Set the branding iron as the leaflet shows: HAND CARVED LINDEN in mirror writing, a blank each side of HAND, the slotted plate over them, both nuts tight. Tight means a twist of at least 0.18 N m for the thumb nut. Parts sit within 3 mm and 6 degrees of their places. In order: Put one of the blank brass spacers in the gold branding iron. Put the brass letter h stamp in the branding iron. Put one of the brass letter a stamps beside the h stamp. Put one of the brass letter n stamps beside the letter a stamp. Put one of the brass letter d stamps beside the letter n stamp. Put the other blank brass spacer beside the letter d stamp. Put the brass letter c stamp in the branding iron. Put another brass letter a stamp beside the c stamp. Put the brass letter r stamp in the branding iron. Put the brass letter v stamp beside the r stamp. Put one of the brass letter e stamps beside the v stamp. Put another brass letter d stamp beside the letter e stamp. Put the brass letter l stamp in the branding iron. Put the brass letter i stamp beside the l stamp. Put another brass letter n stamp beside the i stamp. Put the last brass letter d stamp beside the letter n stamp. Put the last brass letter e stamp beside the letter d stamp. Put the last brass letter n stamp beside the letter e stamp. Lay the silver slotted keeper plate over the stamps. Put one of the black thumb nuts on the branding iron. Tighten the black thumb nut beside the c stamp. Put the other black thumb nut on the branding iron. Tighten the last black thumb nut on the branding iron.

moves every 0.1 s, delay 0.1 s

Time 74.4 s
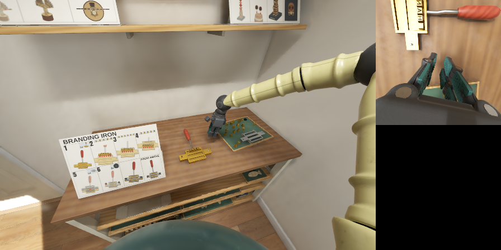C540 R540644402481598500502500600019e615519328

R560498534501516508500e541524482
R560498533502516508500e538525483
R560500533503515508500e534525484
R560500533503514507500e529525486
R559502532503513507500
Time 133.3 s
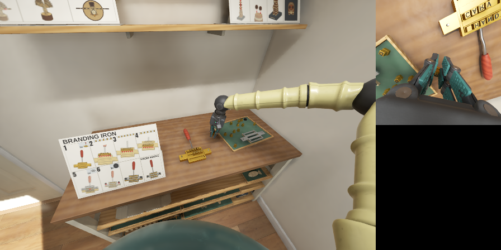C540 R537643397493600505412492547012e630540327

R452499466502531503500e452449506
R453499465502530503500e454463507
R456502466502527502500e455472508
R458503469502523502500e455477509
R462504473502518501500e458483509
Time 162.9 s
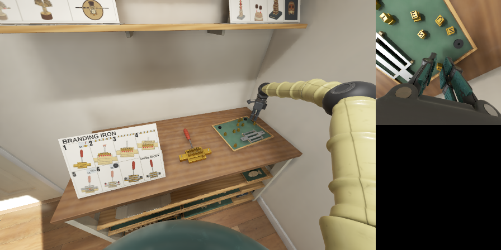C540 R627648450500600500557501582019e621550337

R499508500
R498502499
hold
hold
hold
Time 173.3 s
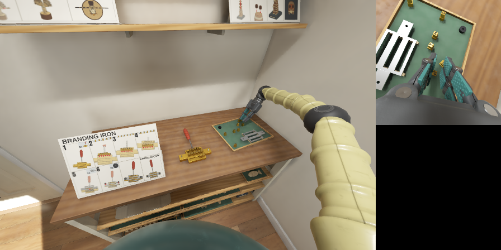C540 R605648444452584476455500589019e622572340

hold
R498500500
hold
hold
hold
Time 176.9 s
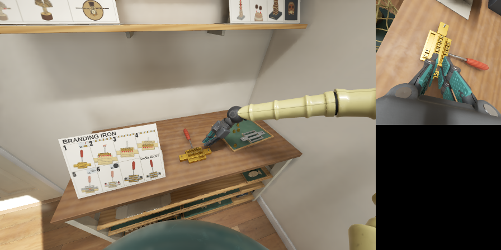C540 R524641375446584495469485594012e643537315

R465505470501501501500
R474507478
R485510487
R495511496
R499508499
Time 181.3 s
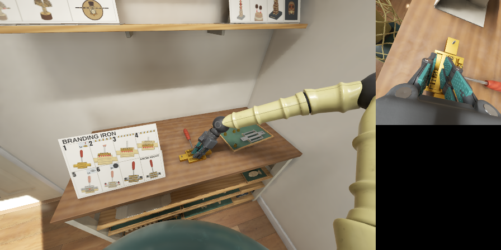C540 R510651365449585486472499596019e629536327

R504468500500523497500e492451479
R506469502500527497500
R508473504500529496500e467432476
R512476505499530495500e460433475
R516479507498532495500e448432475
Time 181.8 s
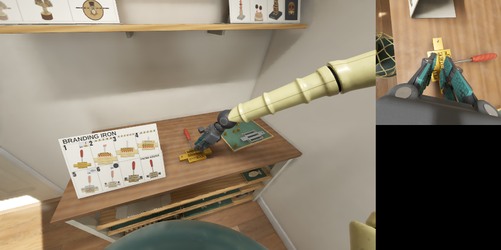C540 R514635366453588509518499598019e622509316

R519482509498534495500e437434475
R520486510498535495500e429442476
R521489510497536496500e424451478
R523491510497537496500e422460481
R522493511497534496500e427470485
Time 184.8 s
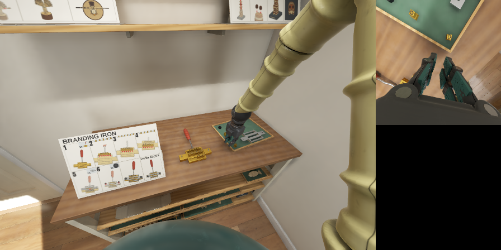C540 R563642381503599512549509413019e563480313

R526511505496546503500e490513515
R522510506497544503500e489513514
R519508506497541502500e490512513
R517506506498536502500e491511512
R514505506499531502500
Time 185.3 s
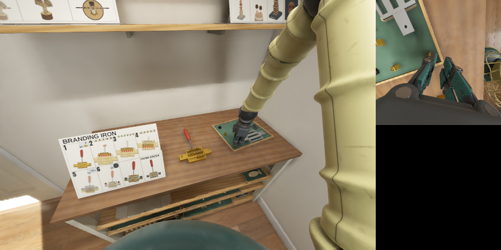C540 R576648384503600502468502405019e559487321

R511504505499526502500
R508503505500521501500
R506502504500515501500
R502501502500509501500
R501500501
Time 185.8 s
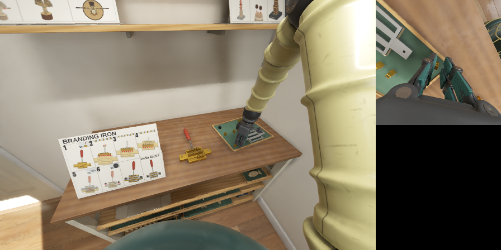C540 R581650387500600500433500426019e556491326

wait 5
R500499500
hold
hold
hold
R500506500500499499500
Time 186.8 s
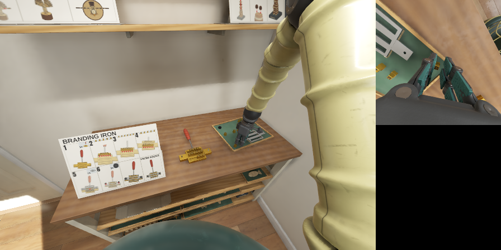C540 R581650387500600500432500427019e556491326

R499512500499497499500
R499515500
R500515500500499500500
R500512499
R500507500
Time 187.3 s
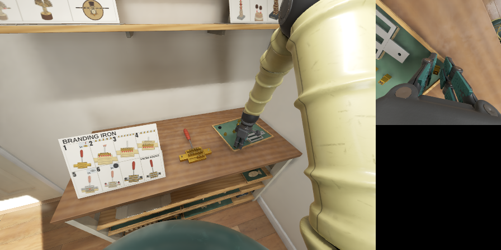C540 R581657387500600499434500425019e557495329

R499503500500499500500
R499501500500499500481
hold
hold
hold
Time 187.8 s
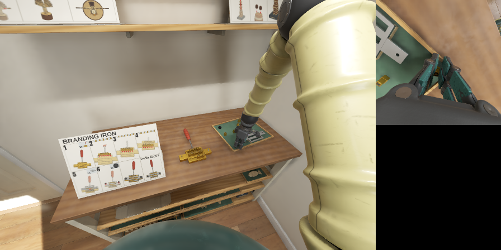C540 R581658387500600500435500424012e557496330

R500498500
R500490500
R499480499500498500500
R493473499500485500500
R487472499499472501500
R481480498498465501500
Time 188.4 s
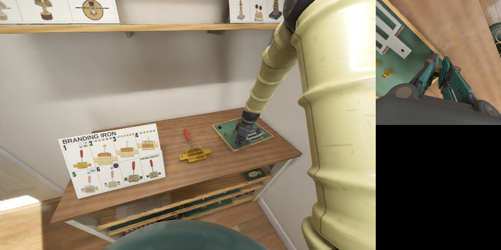C540 R580651387500600500442500418012e557491326

R478489497498463501500e512491490
R477494498498463500500e512495494
R477496498498463500500e510497496
R477497498498463500500
R477497498498463500500
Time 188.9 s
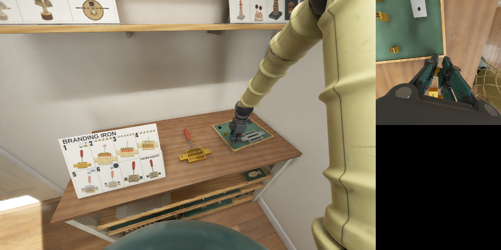C540 R568644386501600497507497400012e561486321

R477497498498464500500
R477498498498464500500
R477499498499463500500
R476499497499463500500
R475499496499463499500e502500500
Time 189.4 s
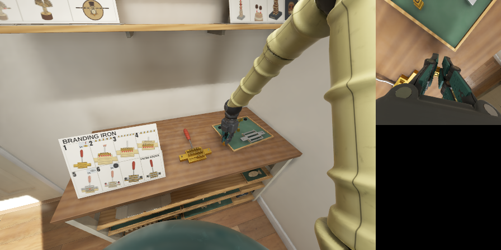C540 R556643385505600495570493429012e563486320

R475499496499464499500e501500501
R476500495499464499500
R476500494499463499500e500500500
R475500492500463498500e500500499
R475499492501463499500
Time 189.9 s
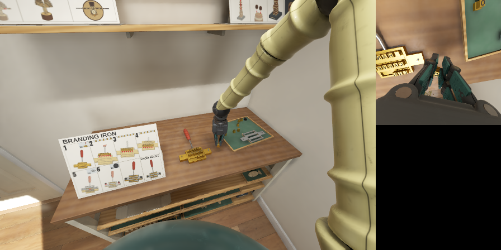C540 R543643382509600498599491491012e563486320

R475499491500463499500
R476500490500463499500
R476501489501463499500
R476500488501463499500e501499499
R476500487501464499500e504500499
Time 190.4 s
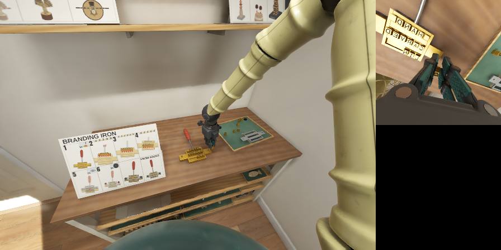C540 R529643377510599507581488557012e562485319

R477501486501464500500
R477501486501463500500
R476500486501463500500
R475502484501463500500e507503503
R475503484501463500500e507505505
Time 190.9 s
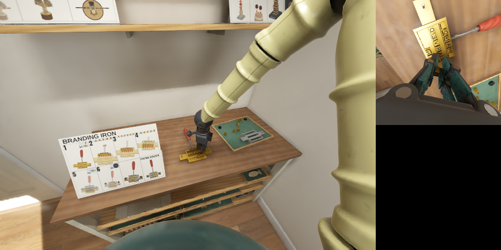C540 R517643370504599514525485596012e564485319

R475505484501466500500e505507507
R476508486501470501500e503509508
R485511491501482501500e497509509
R494512497e493507507
R500507500500499500500e495504504
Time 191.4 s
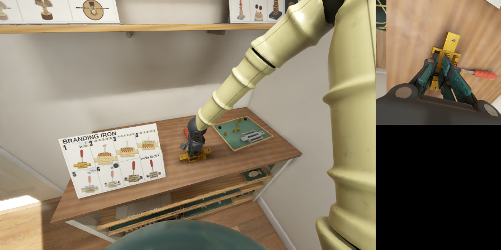C540 R505647362495599516470483594012e564489323

Re498501501
hold
hold
R499500500
hold
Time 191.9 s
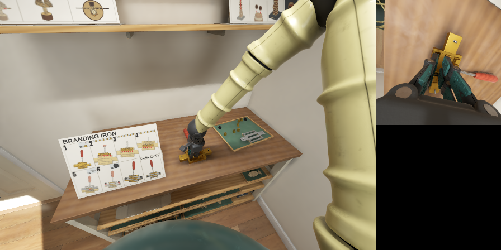C540 R505649362495599516469483594012e563489324

hold
hold
R500505499
R500510499500501500500
R499511499
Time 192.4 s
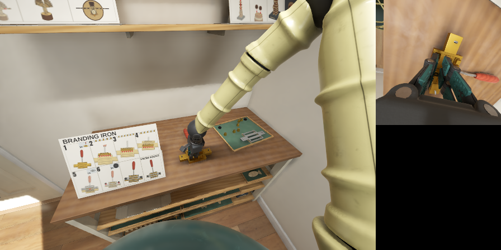C540 R504651362495599516470483594012e562490324

R499510500501500500500
R500509500
R501507499
R502505498e498502502
R503503498499500500500e506504503
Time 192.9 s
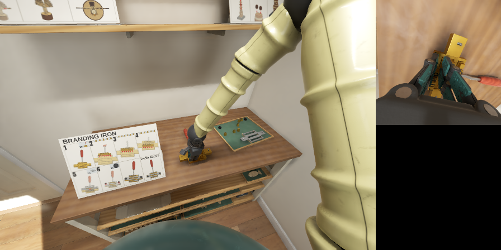C540 R505655362495598517470482594012e555491326

R503503501494501498500
R502503503489501496500
R502505503489500497500
R501504502491500498500
R499503501495500499500
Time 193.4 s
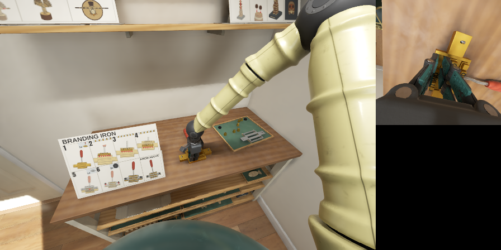C540 R505657363499600503470497595012e568500332

hold
hold
R500500500500500500500
hold
hold
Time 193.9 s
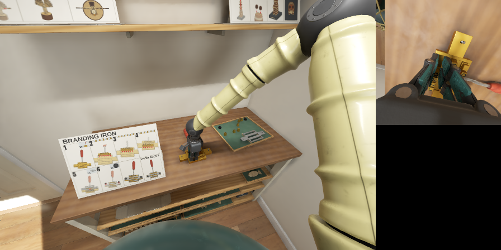C540 R505657363500600500470500595012e572503334

hold
R500500500500500500514
R500500500500500500507
hold
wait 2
R500492500
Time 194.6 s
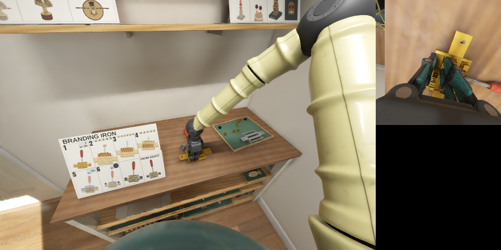C540 R505657363500600500470500595019e572503334

R501482501500501500500
R510477510500506501500
R523477524500512502500
R535482537499518503500e543504491
R543489544499523504500e545510493
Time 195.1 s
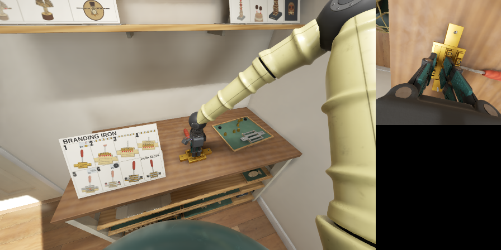C540 R510648368498600501479499598019e581500330

R546494546500526505500e540512494
R547495547501529505500
R548495547501531505500
R548497547502533505500
R549498546503534505500
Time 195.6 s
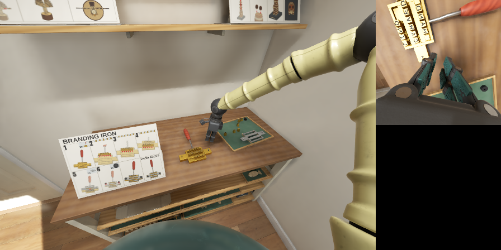C540 R535644393490599503529500596019e602506326

R549498545504534505500e515506496
R549498543505534504500e510504497
R550499543505534504500
R549500543506533503500
R549500542506532502500
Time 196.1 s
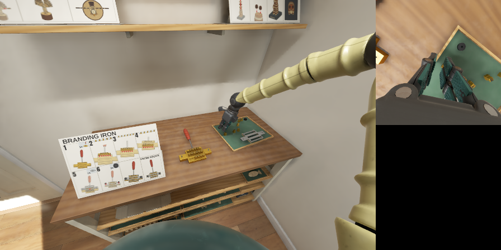C540 R561643417486598517580501559019e609509324

R548500541506530501500
R548501540506528500500
R544502537505524500500
R539504534504519499500
R531507527504514499500
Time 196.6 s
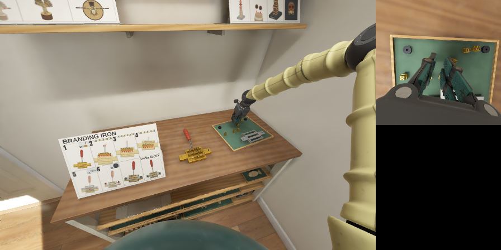C540 R588644439496595530600501510019e605513329

R522510520503510499500
R512511511
R502512504501501499500e499509506
R498508500
hold
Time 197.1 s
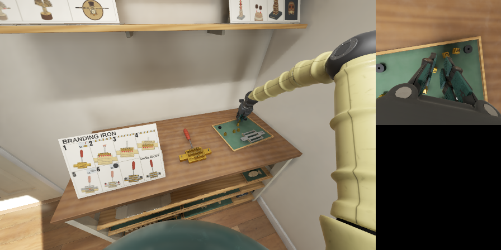C540 R599649448501594534600501494019e603520335

hold
hold
hold
hold
hold
R499507501
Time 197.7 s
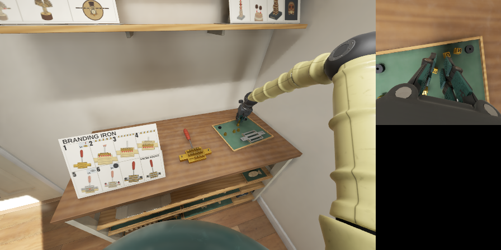C540 R598650448502594534600500494019e603520335

R498515501500501500500
R498516501
R499511501
R500505499
R500501499500500500481
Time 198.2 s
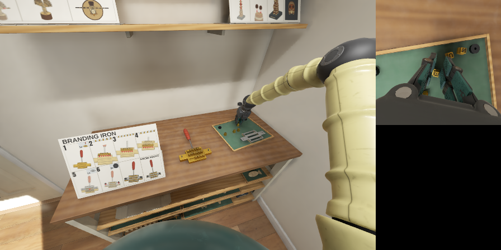C540 R598656449502594534600500493019e601524337

hold
hold
hold
R500498500
R500490500
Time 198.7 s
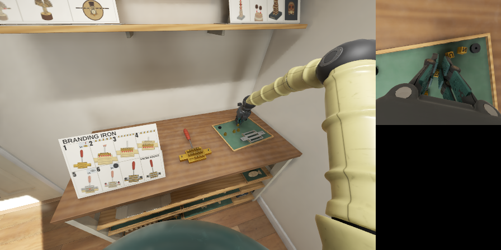C540 R598656449502594534600500493012e602524338

R497480498500499500500
R487472490500494499500
R475470480500488499500
R462477469500482498500
R452486461500478498500e504474480
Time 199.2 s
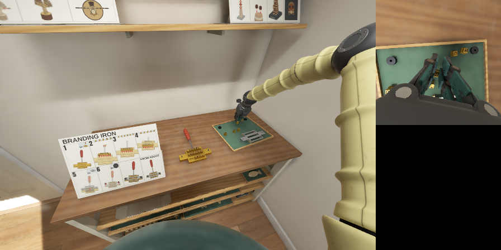C540 R591645443499594535600499506012e602515332

R448493457500474498500
R447496456500471498500
R446498455500468498500
R446498454500466498500
R447499454501466498500
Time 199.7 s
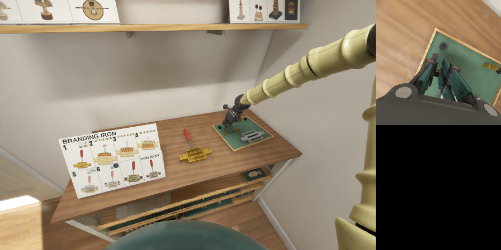C540 R563642419486594532583493555012e604503323

R448500454502465498500e520504492
R449501453502465499500e522509495
R449501452502465499500e520511497
R450501452502466499500e516513500
R450501453502467500500e512514503
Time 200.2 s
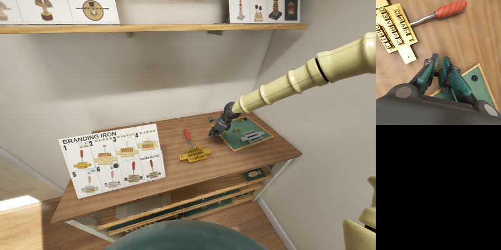C540 R535642394472593523533487594012e611503319

R451501453502469500500
R452502454502471500500
R455503457501476501500
R459504461500480501500
R467506469501485501500
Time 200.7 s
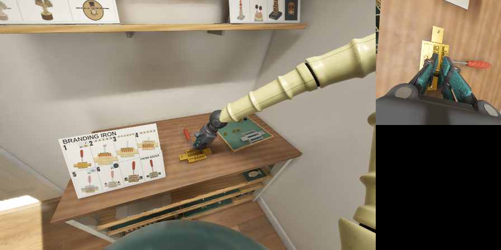C540 R510642369464593510483483597012e610506322

R475508477501490501500e486504511
R486510487500495501500e491507510
R496512495
R500508500
hold
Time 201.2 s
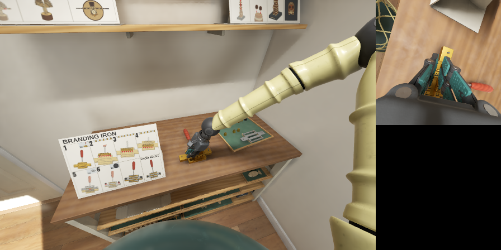C540 R502647361462592505471482594012e602508327

hold
hold
hold
hold
hold
R500504499500499499500
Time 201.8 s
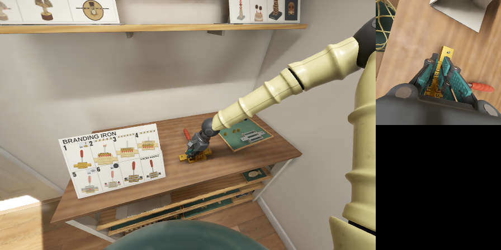C540 R502648361462592506471482594012e602508328

R500509498
R500511499
R499510499
R500509499
R501508499
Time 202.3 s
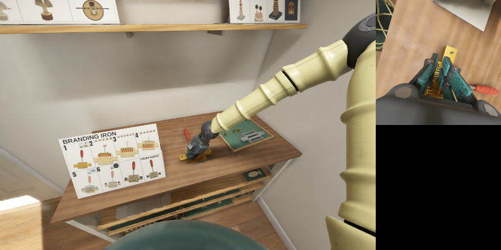C540 R502652361463593505470483594012e599509330

R501505499
R502502499499500500500
R502502501494500498500
R502503503489500496500
R502504504488500496500
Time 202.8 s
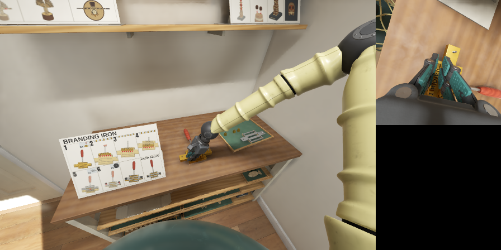C540 R503655361465594500469488594012e601513332

R500504502491500498500
R500502501495500498500
hold
hold
R500500500
hold
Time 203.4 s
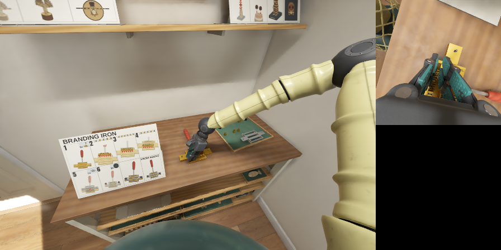C540 R502655362468594489469500595012e606523335

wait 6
R500500500500500500514
R500500500500500500507
hold
hold
hold
hold
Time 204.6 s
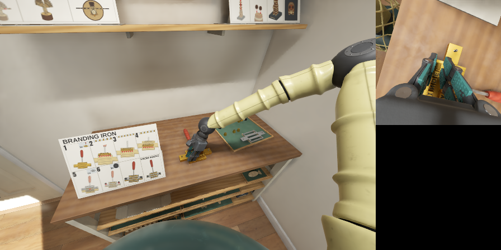C540 R502655362468594489469500595019e606523335

hold
R499493500
R500482500
R510476508
R524477522500501500500
R537482535499502501500
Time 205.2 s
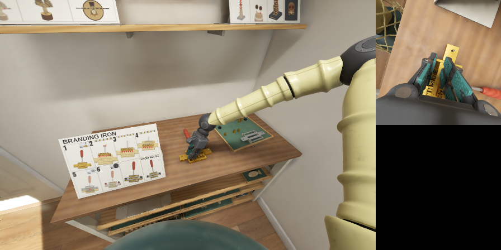C540 R504649364468594489469500595019e610520332

R545489543499502501500e538519486
R547494545500503501500e535522488
R547496545500503501500
R548497545500503501500
R548498545500503501500
